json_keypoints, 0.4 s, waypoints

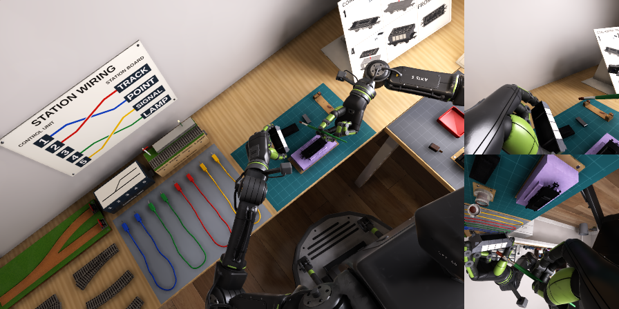R 406 -51 950, -3 93 38, -52 31 -80, 2, tips 15 39 124, 24 56 125, 6 55 125, -10 43 56, -22 42 51. L 471 58 893, 12 -62 -78, -95 17 -28, 57, tips 15 3 124, 15 -93 127, 7 -45 63, -10 -43 56, -22 -42 51. Base. Camera 151 237 1825, 36 -4 -93, -51 -84 -16
{"right": {"points": [409.5, -162.5, 904.5, 411.5, -54.8, 958.6, 400.1, -48.1, 941.3], "thumb": [14.6, 38.7, 124.1], "index": [24.0, 55.8, 125.0], "middle": [5.5, 55.2, 125.3], "ring": [-10.0, 43.1, 55.6], "little": [-21.9, 41.9, 51.1]}, "left": {"points": [457.0, 131.8, 986.6, 434.9, 64.3, 882.4, 508.0, 51.3, 904.1], "thumb": [14.9, 3.4, 124.2], "index": [15.0, -93.3, 126.5], "middle": [6.6, -44.7, 62.8], "ring": [-10.2, -42.6, 55.9], "little": [-22.1, -41.7, 50.7]}, "base": [0.0, 0.0, 0.000]}

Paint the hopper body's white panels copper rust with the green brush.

{"right": {"points": [422.0, -174.2, 895.3, 412.6, -71.0, 956.8, 404.6, -63.7, 940.0], "thumb": [15.0, 49.8, 120.3], "index": [23.0, 51.0, 123.2], "middle": [5.8, 49.6, 123.0], "ring": [-10.2, 43.4, 55.4], "little": [-21.5, 41.9, 51.1]}, "left": {"points": [454.4, 81.4, 969.0, 439.5, -5.1, 881.4, 497.5, -15.0, 903.9], "thumb": [15.9, -6.6, 125.2], "index": [15.5, -83.9, 128.1], "ring": [-10.6, -42.1, 56.4], "little": [-21.6, -41.7, 50.9]}}
